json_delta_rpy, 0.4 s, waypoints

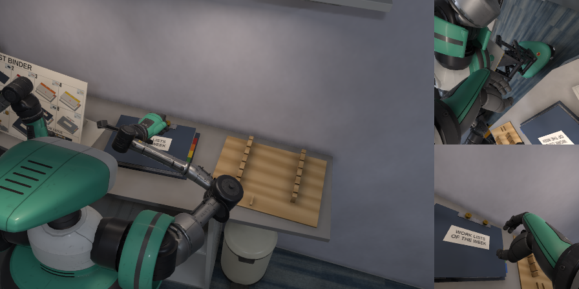R 502 -51 1025, 33 -8 -94, 91 -22 34, 50, tips 15 14 125, 24 79 126, 6 79 125, -10 40 66, -21 39 60. L 300 167 1099, 38 -43 -82, 91 2 41, 12, tips 15 -33 124, 21 -60 125, 4 -60 125, -12 -61 122, -27 -63 109. Base. Camera -311 -416 2050, 62 12 -77, 24 -97 5

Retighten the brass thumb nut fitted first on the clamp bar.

{"done": true}
